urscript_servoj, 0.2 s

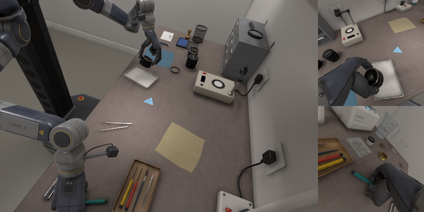R joints 69 79 -87 74 43 -80 77, 526 -544 -4, 1 0 -100, 37 -93 1, 0, tips 18 36 106, 19 55 107, 7 44 65, -10 42 58, -21 41 53. L joints 38 63 -55 105 60 -99 56, 475 107 87, -23 -35 -91, -97 1 24, 55, tips 15 -14 125, 24 -84 126, 7 -85 125, -10 -43 55, -22 -42 51. Torso joints 436. Camera 685 -605 596, -8 65 -75, 94 30 16
servoj([1.1965, 1.3829, -1.5137, 1.2990, 0.7439, -1.3948, 1.3446]) # right
rq_move(255) # right
set_thumb([0.018, 0.036, 0.106]) # right
set_index([0.019, 0.055, 0.107]) # right
set_middle([0.007, 0.044, 0.065]) # right
set_ring([-0.010, 0.042, 0.058]) # right
set_little([-0.021, 0.041, 0.053]) # right
servoj([0.6671, 1.0914, -0.9543, 1.8379, 1.0385, -1.7336, 0.9735]) # left
rq_move(109) # left
set_thumb([0.015, -0.014, 0.125]) # left
set_index([0.024, -0.084, 0.126]) # left
set_middle([0.007, -0.085, 0.125]) # left
set_ring([-0.010, -0.043, 0.055]) # left
set_little([-0.022, -0.042, 0.051]) # left
set_torso([0.436])

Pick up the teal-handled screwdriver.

servoj([1.1237, 1.3740, -1.5014, 1.2823, 0.7207, -1.5253, 1.5009]) # right
set_thumb([0.019, 0.039, 0.104]) # right
set_index([0.020, 0.052, 0.106]) # right
servoj([0.6666, 1.0927, -0.9534, 1.8373, 1.0396, -1.7342, 0.9737]) # left
rq_move(148) # left
set_thumb([0.019, -0.055, 0.112]) # left
set_index([0.022, -0.062, 0.121]) # left
set_middle([0.006, -0.062, 0.120]) # left
set_ring([-0.010, -0.044, 0.055]) # left
set_little([-0.021, -0.042, 0.051]) # left
